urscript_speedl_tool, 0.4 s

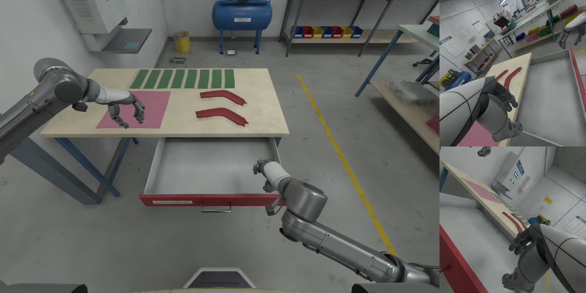R 156 604 339, -7 96 28, -31 -29 91, 49, tips 13 18 134, 25 84 136, 7 84 135, -11 84 131. L -309 442 478, 0 100 0, -75 0 -66, 31, tips 15 -27 134, 25 -75 136, 6 -75 135, -11 -75 131. Base. Head 0 50. Camera 1507, 0 77 64, 100 0 0

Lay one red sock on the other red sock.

speedl(in_tool([-0.223, 0.023, -0.055, 0.39, 0.08, -0.27]), a=5) # right
rq_move(133) # right
set_thumb([0.000, 0.000, 0.000]) # right
set_index([0.000, 0.000, 0.000]) # right
set_middle([0.000, 0.000, 0.000]) # right
set_ring([0.000, 0.000, 0.000]) # right
speedl(in_tool([0.008, -0.075, 0.153, 0.00, 0.00, 0.47]), a=5) # left
rq_move(177) # left
set_thumb([0.000, 0.000, 0.000]) # left
set_index([0.000, 0.000, 0.000]) # left
set_middle([0.000, 0.000, 0.000]) # left
set_ring([0.000, 0.000, 0.000]) # left
set_base([0.000, 0.000, 0.000])
set_head([0.00, 0.00])
